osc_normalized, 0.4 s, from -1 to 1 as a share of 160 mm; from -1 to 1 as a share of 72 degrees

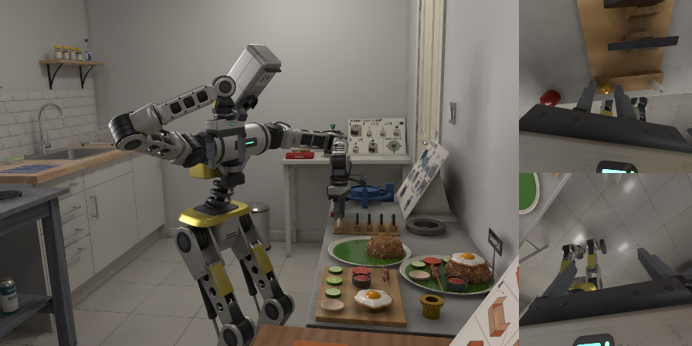R 300 -290 325, 0 0 -100, 0 -100 0, 110. L 356 236 39, 0 0 -100, 15 -99 0, 34. Base. Camera 1190 -1188 534, -64 74 -19, 76 65 -4

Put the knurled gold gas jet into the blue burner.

[0.000, 0.000, 0.000, 0.000, 0.000, 0.000, -1.00, 0.000, 0.000, 0.000, 0.000, 0.000, 0.000, 1.00, 0.000, 0.000, 0.000]
